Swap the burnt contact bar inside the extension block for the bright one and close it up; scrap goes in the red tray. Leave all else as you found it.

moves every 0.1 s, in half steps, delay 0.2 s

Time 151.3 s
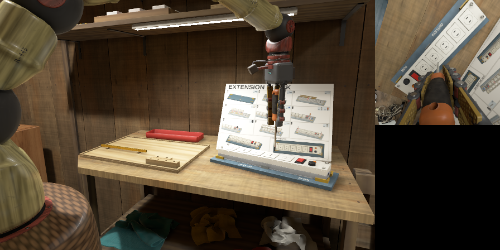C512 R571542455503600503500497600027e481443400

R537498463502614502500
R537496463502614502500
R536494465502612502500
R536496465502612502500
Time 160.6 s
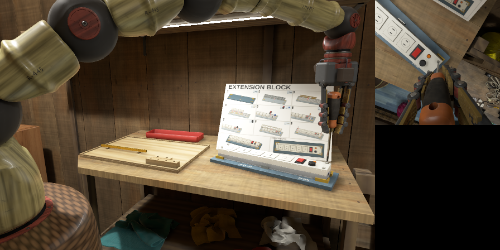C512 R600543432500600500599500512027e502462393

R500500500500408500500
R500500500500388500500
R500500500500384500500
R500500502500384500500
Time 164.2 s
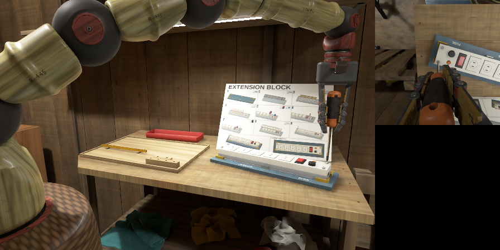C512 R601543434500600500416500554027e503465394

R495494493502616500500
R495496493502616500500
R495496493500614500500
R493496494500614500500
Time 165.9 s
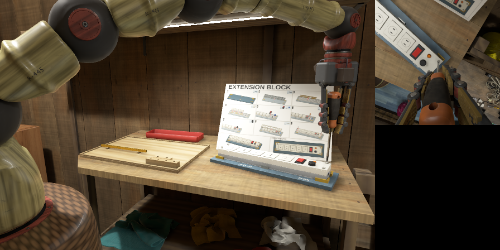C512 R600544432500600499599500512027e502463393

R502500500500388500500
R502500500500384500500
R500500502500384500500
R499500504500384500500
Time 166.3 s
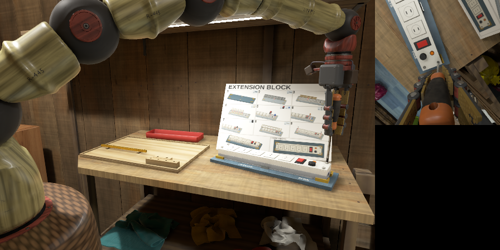C512 R601545432500600499571501571027e503465394

R499500504500382500500
R497500503500382500500
R497500505500384500500
R495500505500384500500
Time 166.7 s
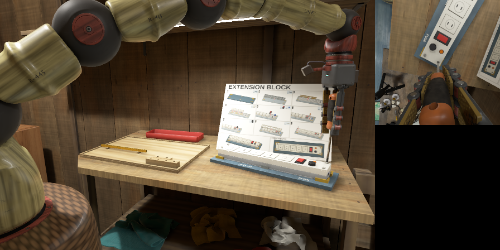C512 R601545433500600500491500600027e504466394

R495500505500384500500
R493500505500384500500
R491500504500382500500
R491500504500382500500
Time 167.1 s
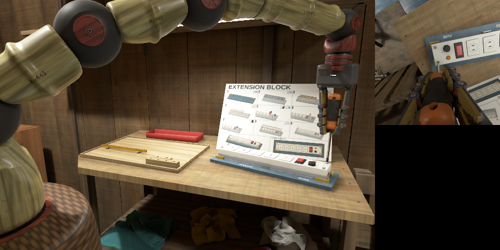C512 R601545434500600500418500558027e504466395

R489500502500384500500
R489500502500384500500
R490500500500382500500
R490500500500384500500
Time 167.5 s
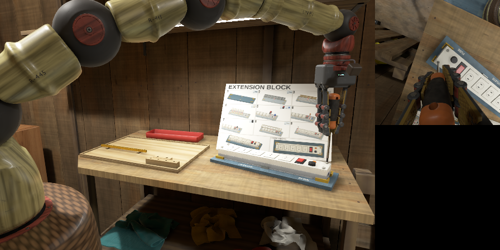C512 R600545435500600500403500475027e503465395

R490500498500384500500
R491500496500384500500
R491500496500384500500
R493498494500392500500
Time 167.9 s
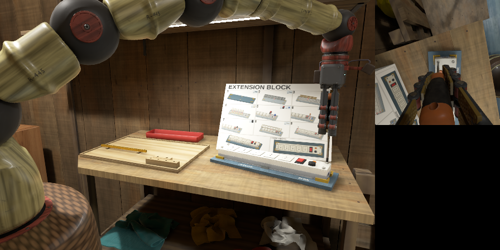C512 R599545435500600500457500409027e502464394

R495492497500436500500
R494484499500490500500
R495482503500550500500
R497486503500594500500
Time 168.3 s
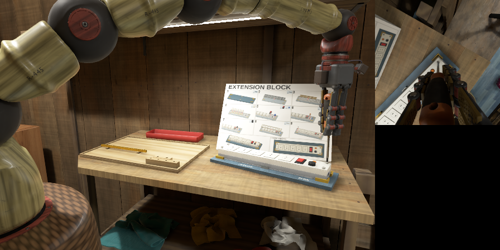C512 R599544434499600500516500401027e502462394

R499494504500612500500
R502496502500614498500
R502496502500614498500
R500496500500614500500
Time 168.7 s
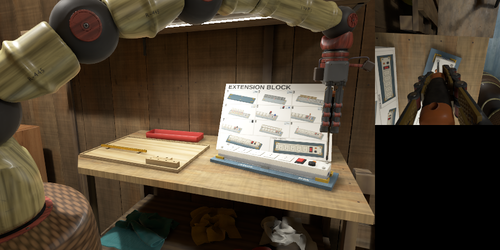C512 R599543435499600500450500413027e502463394

R500496500500614500500
R502496498500614500500
R501496496500614500500
R499496494500616500500
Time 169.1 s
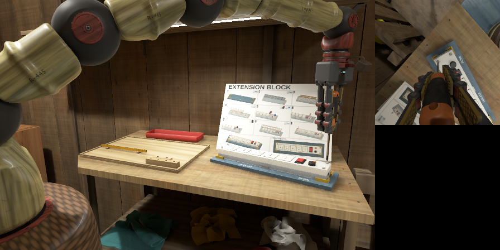C512 R600543435500600500402500481027e503465395

R499494496500616498500
R499494496500614498500
R497496493502614500500
R495496493502616500500
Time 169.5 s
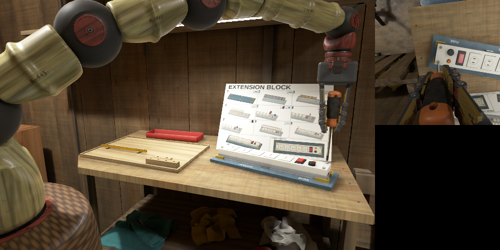C512 R601543435500600500416500554027e503465394

R495496493500616500500
R493494492500614500500
R493496494500614500500
R493496494500616500500
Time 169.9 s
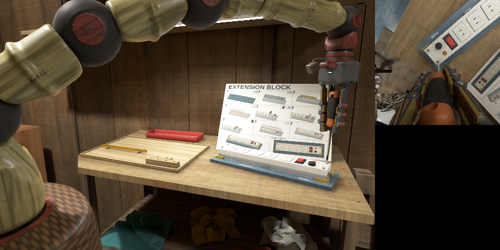C512 R601543433500600500497500600027e503465394

R491496496500616500500
R491496496500614498500
R490496498500614498500
R490496500500606500500
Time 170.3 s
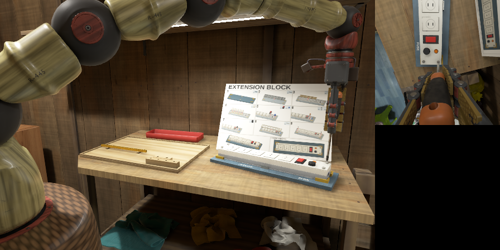C512 R601543432500600500574501567027e503463393

R492494500500568500500
hold
hold
R496496499
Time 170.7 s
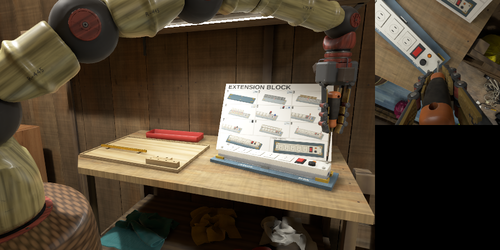C512 R600543432500600499599500512027e502462393

R496498499
R496504499500502500500
R496510499500494500500
R498508500500452500500
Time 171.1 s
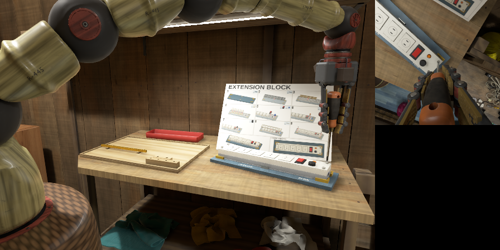C512 R600544432500600499599500511027e502463393

R500500500500408500500
R502500500500388500500
R502500500500384500500
R500500502500382500500
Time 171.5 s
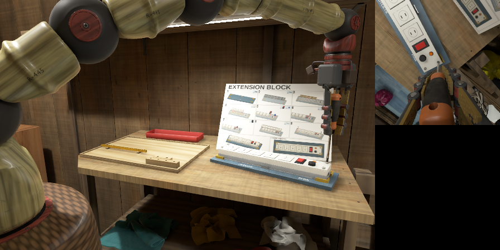C512 R600545432500600499578501562027e503464394

R500500502500382500500
R499500504500384500500
R497500505500384500500
R497500505500382500500
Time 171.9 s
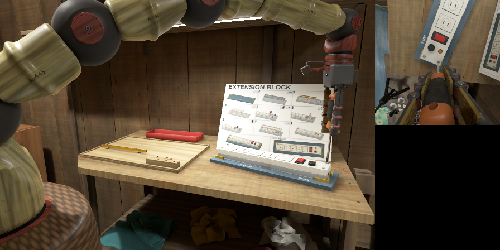C512 R601544433500600500502500600027e504465394

R495500505500382500500
R495500505500384500500
R493500505500384500500
R491500504500382500500
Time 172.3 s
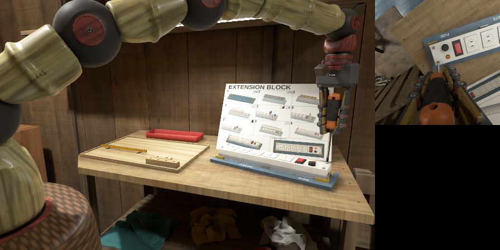C512 R601544434500600500425500566027e504466394

R491500504500382500500
R491500502500382500500
R489500502500384500500
R490500500500384500500
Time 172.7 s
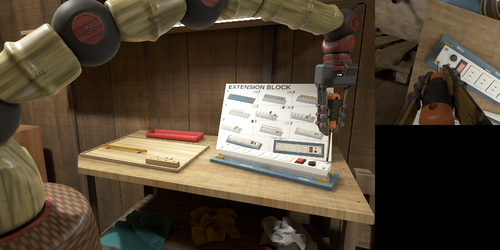C512 R600544435500600500401500485027e503465395

R490500500500382500500
R490500498500384500500
R491500496500384500500
R491500496500384500500
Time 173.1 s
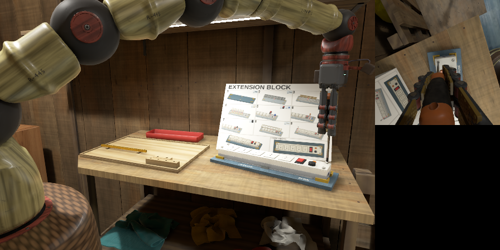C512 R599544435500600500448500415027e502464394

R493498494500392500500
R495490497500436500500
R494484499500490500500
R495482503500550500500
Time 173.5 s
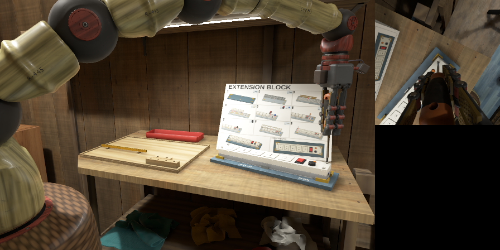C512 R599544434499600500514500401027e502463394

R497488503500594498500
R499494504500612500500
R500496502500614500500
R502496502500614500500
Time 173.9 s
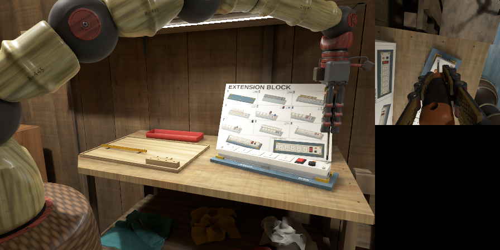C512 R599543435500600500470500405027e502462394

R502496500500614500500
R502496500500614500500
R500496498500614498500
R501496496500614498500
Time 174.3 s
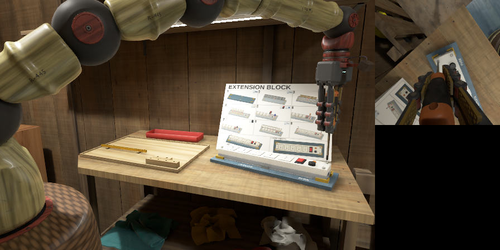C512 R600543435500600500404500471027e503465395

R499494496500614500500
R499496494500616500500
R499496494500616500500
R497494493502614500500
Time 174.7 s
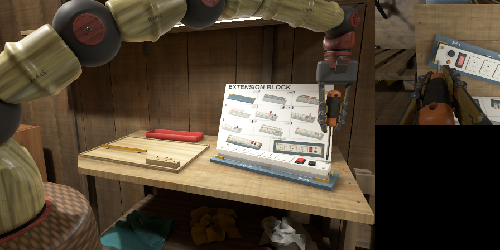C512 R601543435500600500410500544027e503465394

R495494493502614500500
R495496493500616500500
R493496494500616500500
R493496494500614500500
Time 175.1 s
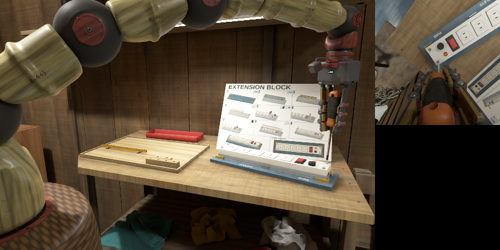C512 R601543433500600500486500599027e504465394

R491494494500614500500
R491496496500616500500
R490496498500616498500
R490496498500614498500
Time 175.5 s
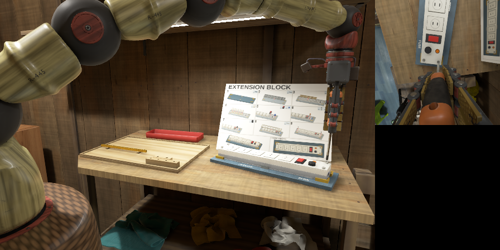C512 R601543432499600500558501582027e503464393

R490496500500606500500
R494496501500566500500
R496496499500524500500
hold
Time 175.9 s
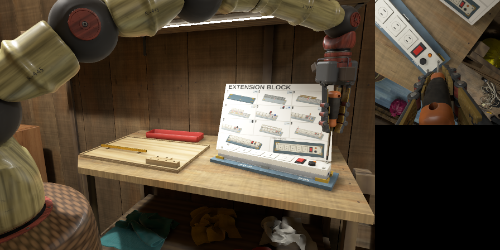C512 R600543432500600500599500514027e502462393

hold
hold
hold
R496504501
R496512501500494500500
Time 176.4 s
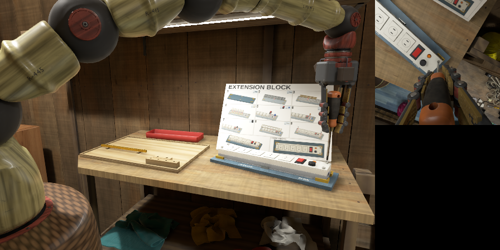C512 R600543432500600500599500512027e502462393

R498510500500454500500
R500500500500408500500
R502500500500388500500
R502500500500384500500
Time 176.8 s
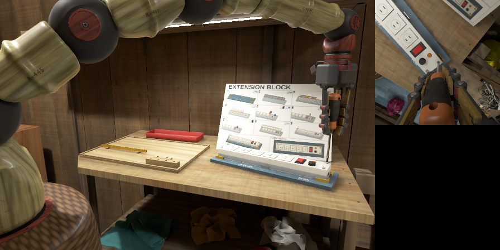C512 R600544432500600499590500544027e503464393

R500500502500382500500
R500500502500382500500
R499500504500384500500
R499500504500384500500
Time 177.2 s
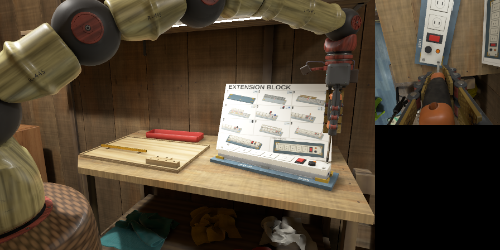C512 R601544433500600499524501597027e503465394

R497500505500382500500
R495500505500382500500
R495500505500384500500
R493500505500384500500
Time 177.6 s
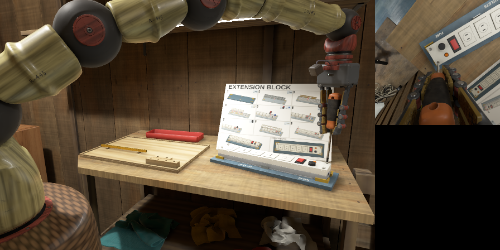C512 R601544434500600500441500581027e504466394

R493500505500382500500
R491500504500382500500
R491500502500384500500
R489500502500384500500
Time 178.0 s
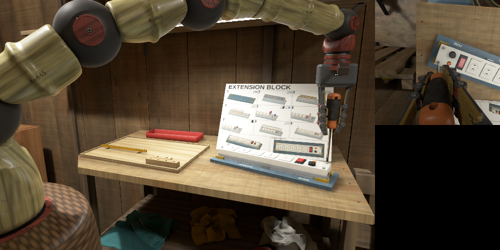C512 R601544435500600500400500507027e503466395

R490500500500382500500
R490500500500382500500
R490500498500384500500
R491500496500384500500
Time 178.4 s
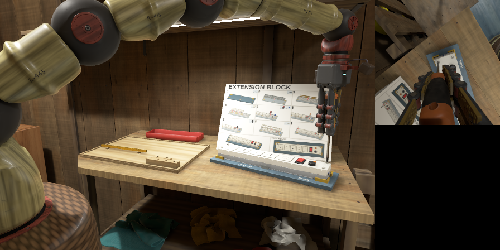C512 R600544435500600500423500436027e503465395

R491500496500382500500
R493498496500392500500
R495490497500436500500
R494484499500490500500
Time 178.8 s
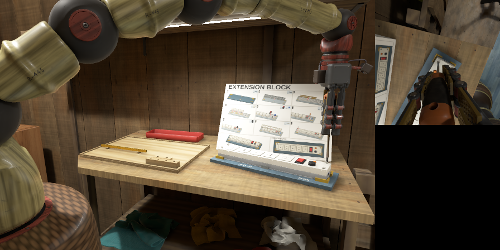C512 R599544434500600500508500400027e502463394

R496482501500550500500
R497488503500594498500
R499494504500610498500
R499496504500614500500
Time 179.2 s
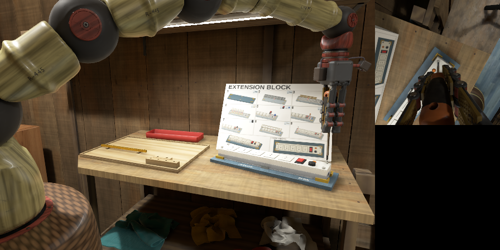C512 R599542435500600500480500402026e502462394

R502496502502614500500
R502498500500614500500
R502496498500614500500
R500496498500614498500
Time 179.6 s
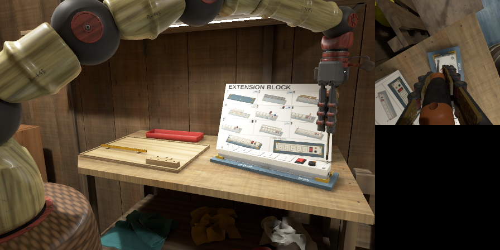C512 R600543435500600500413500451026e503464395

R501494496500616498500
R499494496500616500500
R499496494502614500500
R499498494500614500500
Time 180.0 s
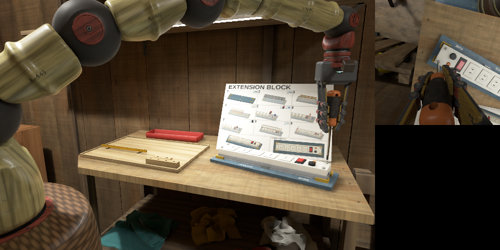C512 R601542435500600500406500534026e503465395

R497494493500616500500
R495494495500616500500
R495494493500614500500
R493496492500614500500
